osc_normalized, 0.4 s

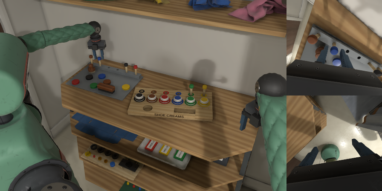R 752 -288 1080, 0 0 -100, 0 -100 0, 110. L 682 885 893, 0 0 -100, 73 -68 0, 39. Camera 101 -636 1773, 41 68 -61, 84 -54 -5

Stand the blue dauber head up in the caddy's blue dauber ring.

[0.002, 0.002, -0.001, 0.000, 0.000, 0.000, -1.00, -0.001, 0.000, -0.046, 0.000, 0.000, 0.000, 0.30]
